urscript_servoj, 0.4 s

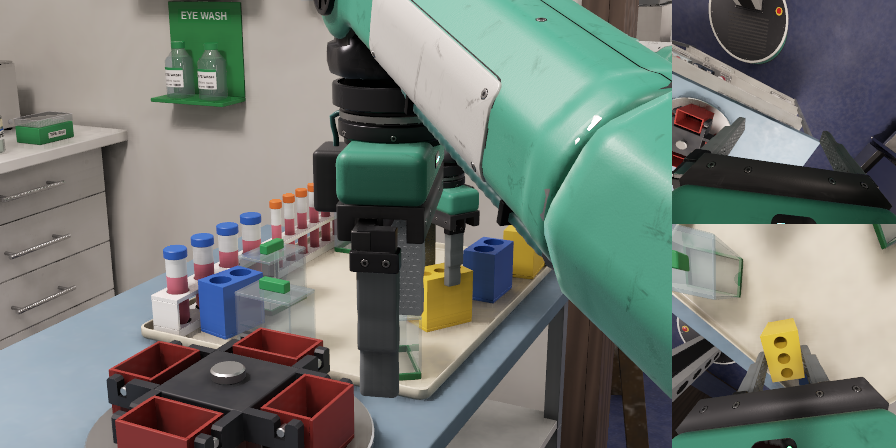R joints 75 76 -82 131 -98 87 15, 412 -344 938, 0 -1 -100, 64 -77 0, 48. L joints 106 74 -80 133 -69 105 -118, 379 327 1133, 0 0 -100, 0 100 0, 110. Torso joints 638. Base. Camera 306 843 1354, 20 -94 -28, -98 -20 -2
servoj([1.3053, 1.3291, -1.4399, 2.2877, -1.7040, 1.5232, 0.2626]) # right
rq_move(144) # right
servoj([1.8574, 1.2987, -1.4000, 2.3158, -1.2022, 1.8403, -2.0675]) # left
rq_move(0) # left
set_torso([0.638])
set_base([0.000, 0.000, 0.0000])

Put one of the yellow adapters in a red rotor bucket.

servoj([1.3305, 1.3320, -1.4161, 2.2932, -1.6658, 1.5558, 0.2623]) # right
rq_move(167) # right
servoj([1.8574, 1.2998, -1.3999, 2.3165, -1.2023, 1.8401, -2.0680]) # left
set_base([0.000, 0.000, -0.0001])
